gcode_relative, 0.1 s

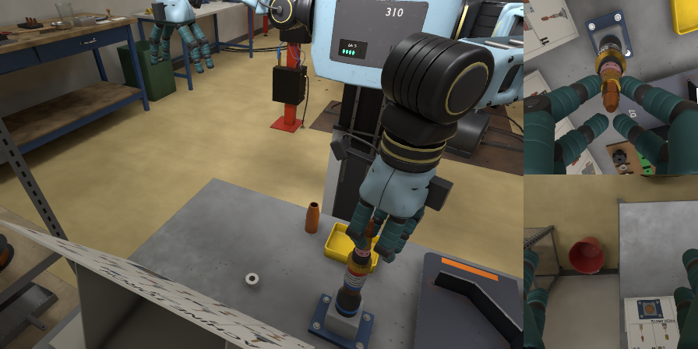R 365 -372 347, 0 0 -100, 0 100 0, 112, tips 19 -66 131, 19 66 131, -19 66 131, -19 -66 131. L 597 141 239, 0 0 -100, -96 29 0, 10, tips 18 13 130, 19 -14 131, -19 -9 129, -19 10 129. Base. Camera 914 136 554, -71 -39 -59, -48 88 0

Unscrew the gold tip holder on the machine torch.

T2 G91 G1 X-4.2 Y-0.2 Z0.8 A0.0 B0.0 C12.3 S0.0
T2 M100 (thumb) 0.0 -1.7 -1.9
T2 M100 (index) 0.0 1.8 -2.6
T2 M100 (middle) 0.0 2.6 -2.5
T2 M100 (ring) 0.0 -2.2 -2.5
